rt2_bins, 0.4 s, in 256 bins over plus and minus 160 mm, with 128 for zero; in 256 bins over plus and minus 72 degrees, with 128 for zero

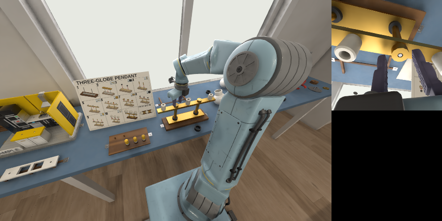R 460 -70 1036, 0 0 -100, -43 90 0, 36. Base. Camera 18 159 1429, 69 -23 -69, -32 -95 0

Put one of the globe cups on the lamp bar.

0 113 63 162 128 128 128 127 128 128 128
